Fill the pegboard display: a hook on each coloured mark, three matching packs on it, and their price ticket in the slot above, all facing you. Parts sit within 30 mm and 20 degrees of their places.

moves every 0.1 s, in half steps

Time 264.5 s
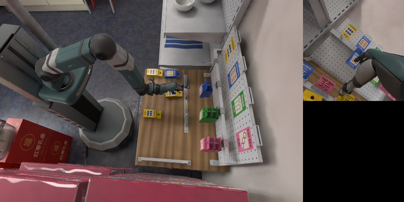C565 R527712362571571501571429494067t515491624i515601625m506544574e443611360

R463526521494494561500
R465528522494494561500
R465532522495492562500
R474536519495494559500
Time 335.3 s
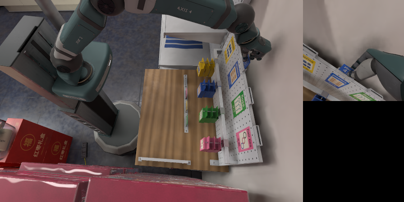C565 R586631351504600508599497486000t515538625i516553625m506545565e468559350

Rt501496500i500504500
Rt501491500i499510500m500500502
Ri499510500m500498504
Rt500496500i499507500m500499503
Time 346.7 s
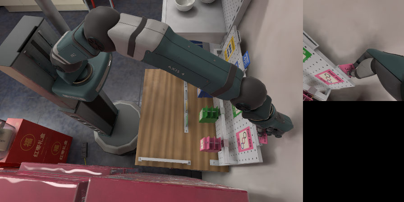C565 R579631277507597476598489484000t517541625i516554626m507544565e468564325

hold
R497502491500502500500t500509497
R498500486
R499502487
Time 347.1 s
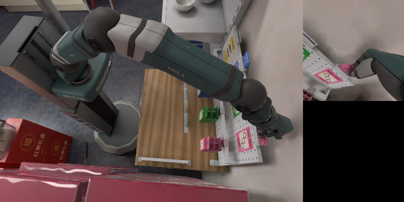C565 R579630275507597476598489483000t516541625i516554626m507544565e468564325

R500504492
R502508496
R500512497
R500516503
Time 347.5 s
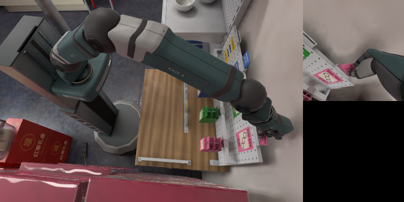C565 R579631276507597476598489484000t517541625i516554626m507544565e468565325

R500518506
R501516504
hold
hold
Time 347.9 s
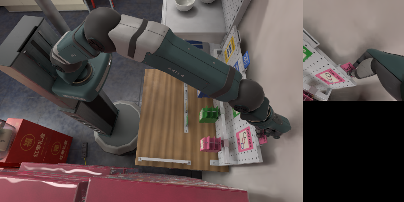C565 R579633276507597476598489484000t516541625i516554626m507544565e468565325

hold
hold
R501500499500500500500
hold
hold
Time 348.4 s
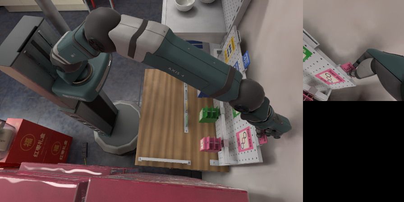C565 R579632276507597476598489484000t516541625i516554626m507544565e468565325

hold
R500500500
hold
hold
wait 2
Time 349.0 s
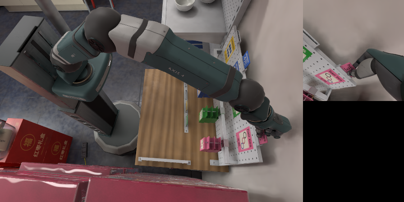C565 R579632277507597476598489484000t516541625i516554626m507544565e468565325

R500502500t500504499i501495499
R499506499t501500500i500499500
Rt500498500i500502500
R499506499t500496500i499504500
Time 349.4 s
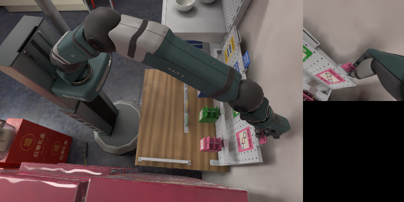C565 R579633276507597476598489484000t516539625i516555626m507544565e468565325

Rt500490500i499510499m500500502
Rt499489499i498514498m500499505
Rt499493499i499510498m500499507
Ri499503499m500498504
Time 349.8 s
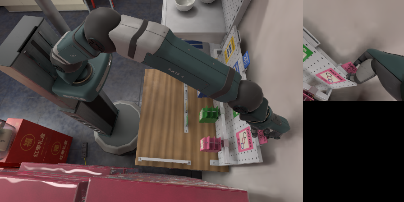C565 R579633276507597476598489484010t515530624i515566625m507543570e468565325

Rm500499503
Rt500501500i500497500m499500502
Ri500498500
Rm500501502
R500494500
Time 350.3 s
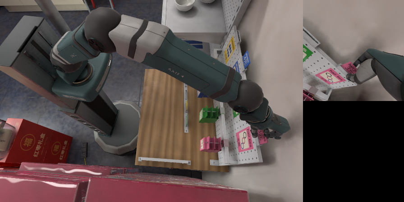C565 R579633276507597476598489484008t515530624i515564625m506543573e468565325

R500482500
R500468500
R500454500
R484450507
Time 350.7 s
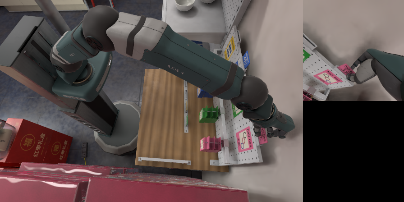C565 R579628276507597476598489484008t515530624i515564625m507543574e467563325

R458454517501502501500
R425478534504502502500
R402512554504504502500
R392538566507502502500
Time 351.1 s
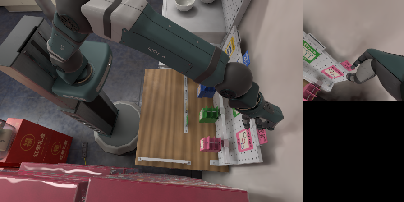C565 R569622281507597477598489482008t515530624i515564625m507543574e456551331

R392550572508504503500
R399558573508502503500
R407572573508502503500
R423586575508500503500
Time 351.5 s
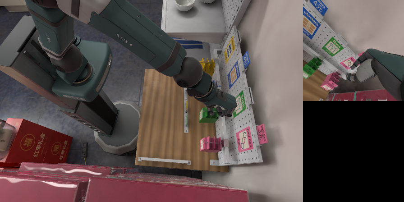C565 R545635298506598483598491480008t515530624i515564625m507543574e442541338

R441598577508498503500
R458608575508496503500
R474616574508496503500
R486620570508494503500
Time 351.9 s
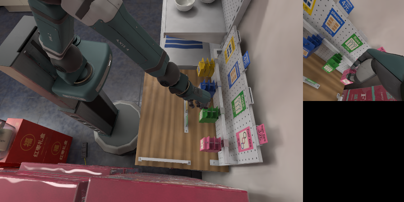C565 R535656313504599488598493482008t515530624i515564625m507543574e445542340

R496622569508494503500
R501624568508494503500
R502624569507494502500
R504622568507492502500
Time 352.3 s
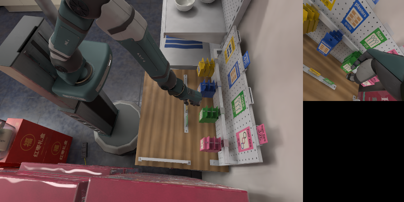C565 R534682327503600494599496486008t515530624i515564625m507543574e462553340

R504622568506492503500
R504622565506494503500
R507622562507494502500
R512612554504494502500
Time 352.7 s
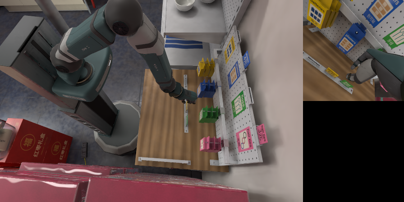C565 R535707340501600498600499490008t515530624i515564625m507543574e478571344

R520600542504496502500
R520576525503498500500
R514546512
R504522504
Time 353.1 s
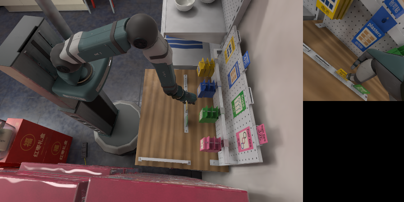C565 R539724346500600500600500492008t515530624i515564625m507543574e486586346

hold
hold
hold
hold
R500516500t500504500i501496500
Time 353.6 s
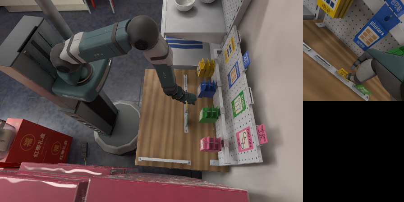C565 R539725346500600500600500492008t515530624i515564625m507543574e486587346

R500532500
R500538500t500504500i501496500
R500532500t500504500i500496500
R500522500t500504500i500496500
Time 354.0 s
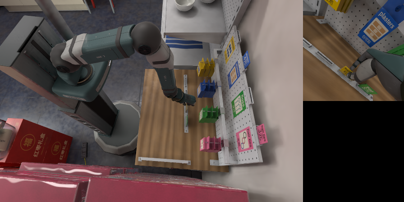C565 R539731346500600500600500492001t515535624i516559625m507543574e488593346

R500514500t500504500i500496500
R500508500t500504500i501495500
Rt500504500
Rt500504500i501495500
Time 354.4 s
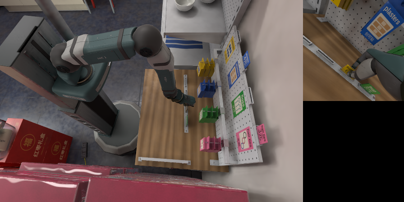C565 R539733346500600500600500492000t515539625i517555626m507543574e489595346

R500500500t500502499i500498499
Rt500506497i500494497m500500498
Ri501493497m500500497
Rt501511497i501493497m500500497
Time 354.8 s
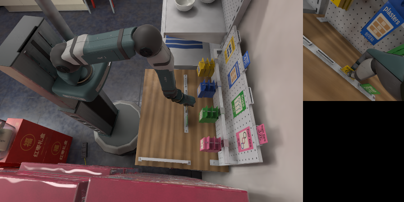C565 R539733346500600500600500492000t515538624i517551625m507543572e489595346

Rt501510498i501495498m500500497
R500494503t501511498m500500497
R501488507
R501486510503500500500m500500497
